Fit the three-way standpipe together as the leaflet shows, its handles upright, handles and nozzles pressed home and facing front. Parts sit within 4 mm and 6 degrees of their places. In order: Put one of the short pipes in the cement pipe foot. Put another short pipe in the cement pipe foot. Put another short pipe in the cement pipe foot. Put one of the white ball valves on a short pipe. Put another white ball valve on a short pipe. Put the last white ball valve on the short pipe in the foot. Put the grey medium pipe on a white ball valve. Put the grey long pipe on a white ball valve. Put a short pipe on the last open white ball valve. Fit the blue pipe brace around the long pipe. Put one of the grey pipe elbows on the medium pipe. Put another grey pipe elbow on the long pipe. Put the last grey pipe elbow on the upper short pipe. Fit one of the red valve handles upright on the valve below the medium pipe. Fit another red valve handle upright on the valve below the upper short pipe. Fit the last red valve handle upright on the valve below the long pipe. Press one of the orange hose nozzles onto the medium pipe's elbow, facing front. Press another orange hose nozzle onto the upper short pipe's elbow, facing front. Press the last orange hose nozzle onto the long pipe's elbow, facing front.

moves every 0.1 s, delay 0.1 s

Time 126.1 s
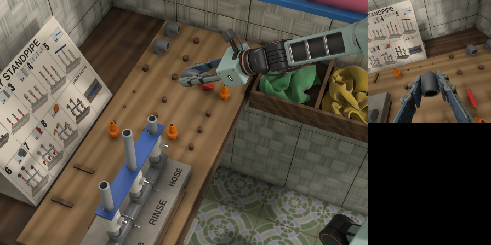C551 R510746489424557532539500592032e614655419

R486460469
R486460469
R487463472
R487464472
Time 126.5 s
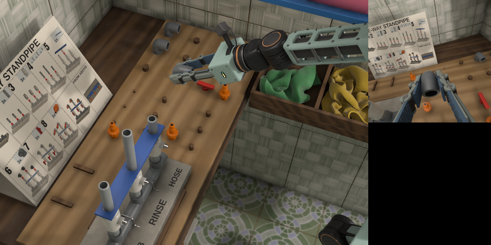C551 R504729476424557533539499592032e621651408

R487465471
R487467470
R486466468
R486466465
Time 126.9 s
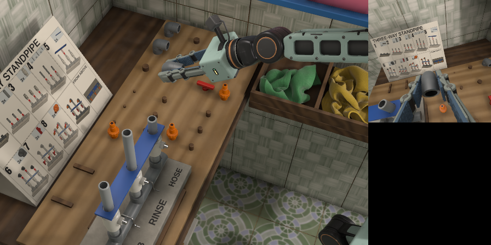C551 R498714463424557533539499592032e624650400

R484465461
R484467459499500501500
R483469456
R483473456
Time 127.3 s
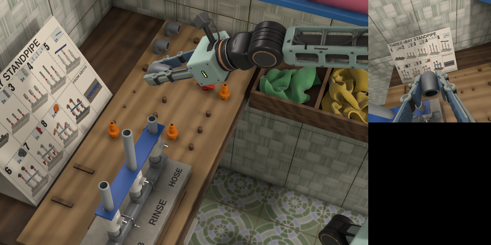C551 R491700446424557533539500592032e627649397

R482477453500500500500
R481480450
R482485449
R482489448
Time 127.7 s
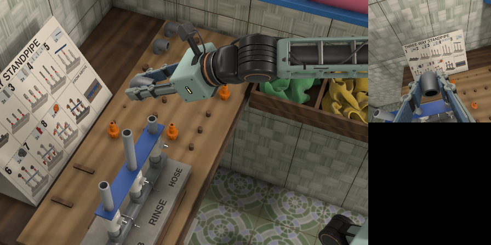C551 R483690426424557533540500592032e624649396

R482496448e481504489
R482502447
R483510447
R484518451
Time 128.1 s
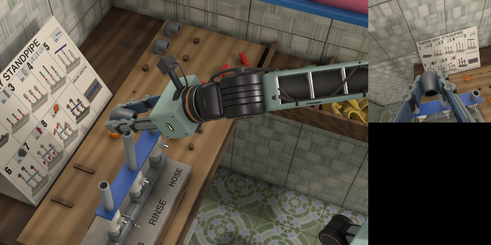C551 R475689403424557533540500592032e616651392

R486524455499500500500
R488527460
R493525475
R497523489
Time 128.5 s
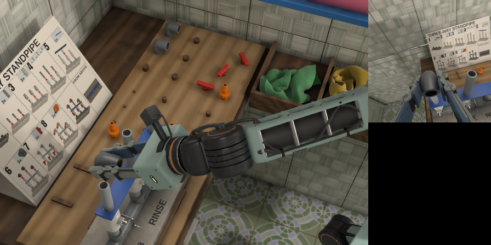C551 R468701384425557533540500592032e605655385

R500513498
R500504500500500500500
hold
R500500500
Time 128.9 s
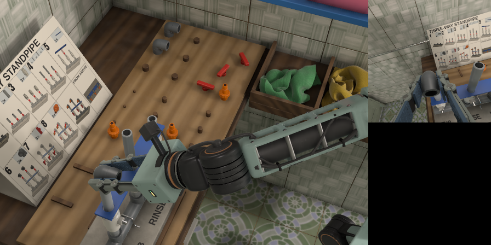C551 R468704383424557533540500592032e605655384

hold
R500504501
R499508501501500500500
R499509501
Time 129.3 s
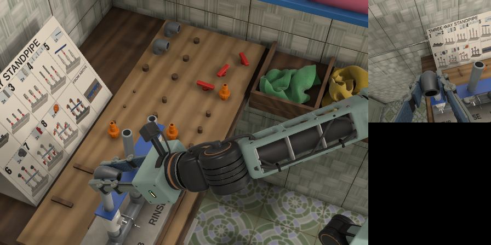C551 R468705384425557533540500592032e605655384

R500509500
R500509500
R500509499
R500510499
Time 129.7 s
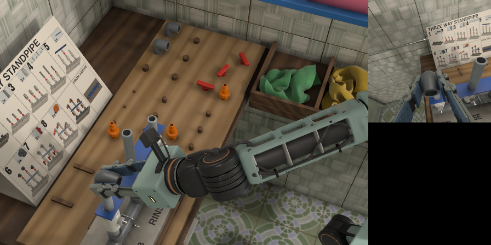C551 R468709384424556533540499592032e604655384

R500511500
hold
R500502500
R500501500
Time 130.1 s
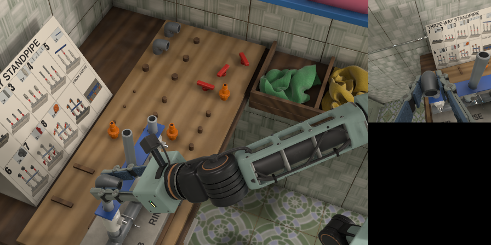C551 R468712383424556533540499592032e603656383

hold
R500501500500501500518
R500501500
hold
hold
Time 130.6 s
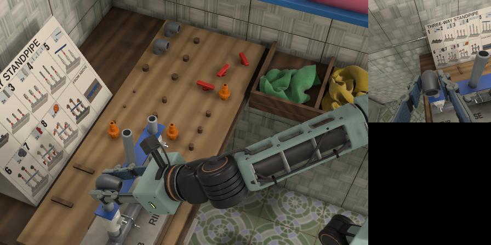C551 R468713383425556534541499591044e603656383

R500497500
R500485500
R500470501
R499458505
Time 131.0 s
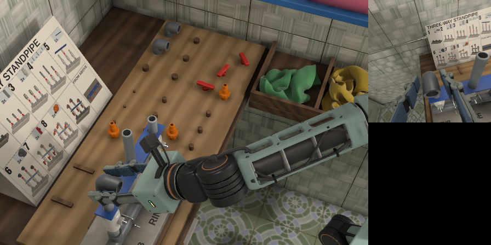C551 R467708383425556534541499591050e604655384

R499456512500500499500
R498466529500501499500
R497477546499502499500
R498490554499503499500
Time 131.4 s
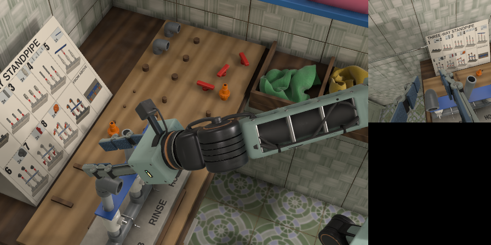C551 R467693390425557535542499591050e605655386

R501497555499503499500
R504506553499503499500
R506513554500504499500
R507519552500504499500
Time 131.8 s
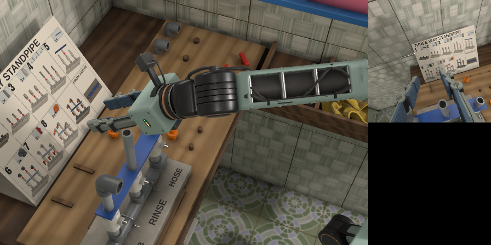C551 R468692413428559537545500589050e606654392

R508522550500503500500
R509524549500503500500
R510526549500504499515
R510528547499504499500
